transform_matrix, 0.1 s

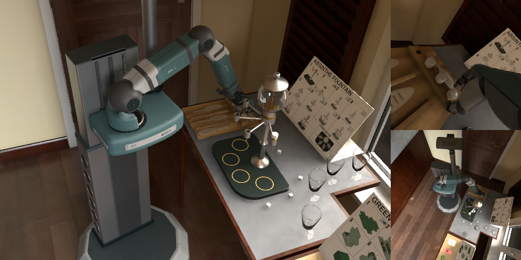R 12 614 52, 0 0 -100, -5 100 0, 25, tips 15 19 124, 15 75 126, 6 43 74. Base. Camera 1185 -515 1415, -60 43 -67, 56 83 4
matrix: -0.999 -0.052 -0.001 0.012 -0.052 0.999 0.001 0.614 0.001 0.001 -1.000 0.052; gripper: 0.025; thumb: 0.015 0.019 0.124; index: 0.015 0.075 0.126; middle: 0.006 0.043 0.074
base: 0.000 0.000 0.000

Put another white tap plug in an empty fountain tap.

matrix: -0.999 -0.053 -0.001 0.012 -0.053 0.999 0.000 0.614 0.001 0.000 -1.000 0.051; gripper: 0.018; thumb: 0.015 0.023 0.124; index: 0.015 0.069 0.125; middle: 0.007 0.044 0.074
